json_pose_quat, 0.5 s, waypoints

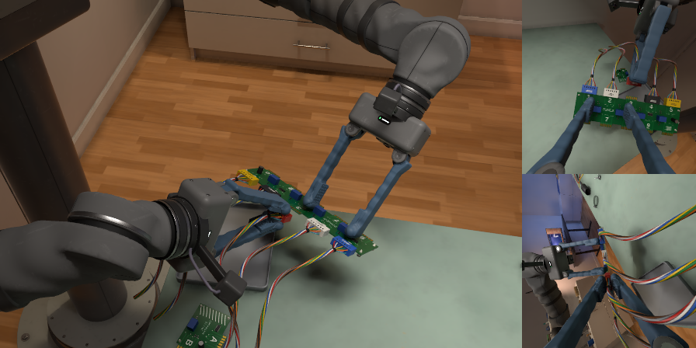R 601 -16 155, 23 82 -53, -9 -52 -85, 9. L 661 47 133, -12 -72 -68, -99 17 0, 57. Camera 831 -384 692, -38 57 -73, 83 56 0
{"right": {"position": [0.601, -0.016, 0.155], "rotation": [0.480, -0.868, 0.096, -0.082], "gripper": 0.009}, "left": {"position": [0.661, 0.047, 0.133], "rotation": [0.305, 0.590, -0.702, 0.259], "gripper": 0.057}}

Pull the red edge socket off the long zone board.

{"right": {"position": [0.599, -0.028, 0.162], "rotation": [0.480, -0.868, 0.095, -0.081], "gripper": 0.000}, "left": {"rotation": [0.306, 0.590, -0.701, 0.258], "gripper": 0.048}}
